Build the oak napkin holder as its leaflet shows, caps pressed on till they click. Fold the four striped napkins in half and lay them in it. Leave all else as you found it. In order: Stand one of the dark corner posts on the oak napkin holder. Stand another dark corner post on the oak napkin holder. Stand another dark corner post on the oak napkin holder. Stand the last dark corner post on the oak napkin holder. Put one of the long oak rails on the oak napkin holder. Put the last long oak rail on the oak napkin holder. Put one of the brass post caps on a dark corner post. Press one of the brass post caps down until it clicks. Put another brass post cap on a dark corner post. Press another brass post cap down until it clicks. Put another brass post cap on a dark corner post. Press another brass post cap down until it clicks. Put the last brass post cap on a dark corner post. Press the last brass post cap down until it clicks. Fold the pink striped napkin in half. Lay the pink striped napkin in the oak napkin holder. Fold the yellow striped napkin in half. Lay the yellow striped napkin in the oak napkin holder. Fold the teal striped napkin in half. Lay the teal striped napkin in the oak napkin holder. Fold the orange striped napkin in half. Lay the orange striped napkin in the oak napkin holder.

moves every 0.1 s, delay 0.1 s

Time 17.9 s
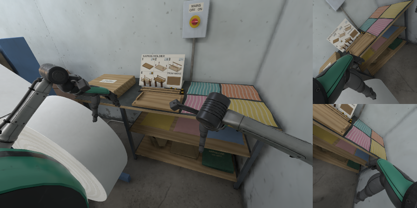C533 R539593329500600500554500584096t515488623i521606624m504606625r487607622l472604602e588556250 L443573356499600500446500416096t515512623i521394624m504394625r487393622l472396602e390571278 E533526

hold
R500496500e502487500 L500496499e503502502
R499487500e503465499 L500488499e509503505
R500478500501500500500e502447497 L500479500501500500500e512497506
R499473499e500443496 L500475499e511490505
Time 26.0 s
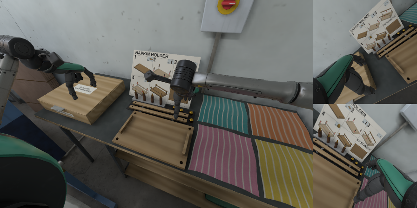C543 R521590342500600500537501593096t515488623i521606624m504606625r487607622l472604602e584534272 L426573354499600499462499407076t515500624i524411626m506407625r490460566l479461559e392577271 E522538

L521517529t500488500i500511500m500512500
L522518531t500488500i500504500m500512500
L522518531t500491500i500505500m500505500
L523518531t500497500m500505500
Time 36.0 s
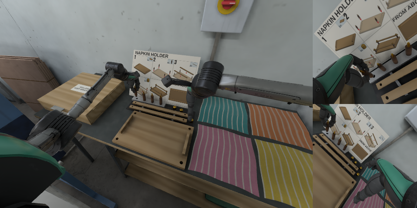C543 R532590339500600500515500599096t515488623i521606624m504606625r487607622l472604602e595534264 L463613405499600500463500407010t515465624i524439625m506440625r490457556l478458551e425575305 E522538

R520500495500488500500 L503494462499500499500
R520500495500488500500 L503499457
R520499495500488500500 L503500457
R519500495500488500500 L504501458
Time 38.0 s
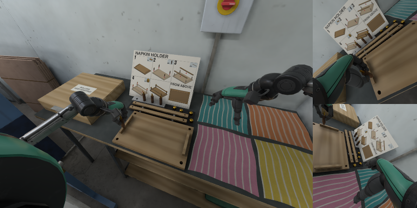C543 R562590333500600500453500588096t515488623i521606624m504606625r487607622l472604602e616529239 L455612344500600500462500407010t515465624i524439625m506440625r490457556l478458551e388575260 E522538

L496500494
L494501490500500499500
L492502487
L489503483500500498500
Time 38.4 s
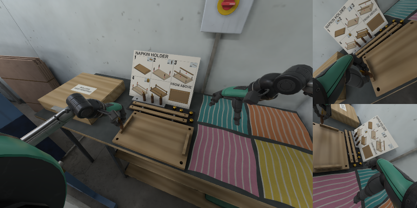C543 R562590333500600500453500588096t515488623i521606624m504606625r487607622l472604602e616529239 L454612341501600500462500407010t515465624i524439625m506440625r490457556l478458551e388576257 E522538

L487504481
L488506483499500499500
L492508487
L495508493
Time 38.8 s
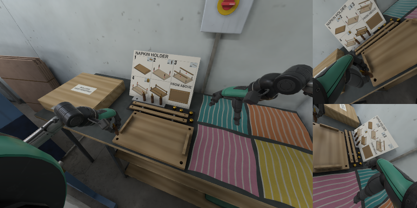C543 R562590333500600500453500588096t515488623i521606624m504606625r487607622l472604602e616529240 L449614334503600500462501407010t515465624i524439625m506440625r490457556l478458551e388577246 E522538

L497508497
L499506499
L500504499
L500502499
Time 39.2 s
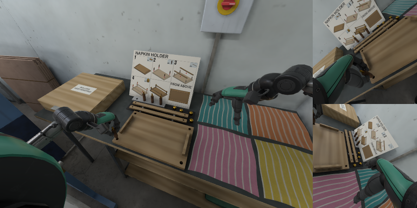C543 R562590333500600500453500588096t515488623i521606624m504606625r487607622l472604602e616529239 L448617333503600499462500408010t515465624i524439625m506440625r490457556l478458551e388577242 E522538

hold
Lt501489496i499508497
hold
hold
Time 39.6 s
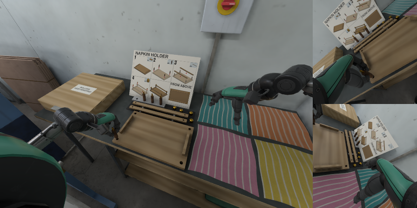C543 R562590333500600500453500588096t515488623i521606624m504606625r487607622l472604602e616529239 L448617332503600499462500408010t515465624i524439625m506440624r490457556l478458551e388577242 E522538

L500500500
L499501500
L499503500
L499504500
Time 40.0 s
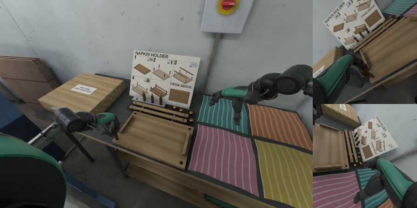C543 R562590333500600500453500588096t515488623i521606624m504606625r487607622l472604602e616529239 L448618332503600499462500408010t515465624i524440625m506440624r490457556l478458551e388577242 E522538

L500505500
L500504500
L500504500
L500504500
